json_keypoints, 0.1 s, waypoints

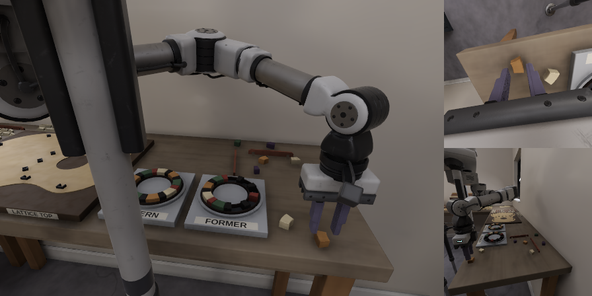R 137 -498 904, 0 -1 -100, 23 97 -1, 29. Base. Camera -157 -253 1220, 89 -14 -44, -14 -99 2
{"arm": {"points": [137.2, -497.1, 1023.5, 131.1, -522.3, 903.8, 142.4, -474.4, 903.3]}, "base": [0.0, 0.0, 0.000]}

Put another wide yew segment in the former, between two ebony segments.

{"arm": {"points": [139.3, -498.4, 1007.7, 133.1, -523.5, 888.0, 143.1, -475.3, 887.5]}, "base": [0.1, 0.1, 0.000]}
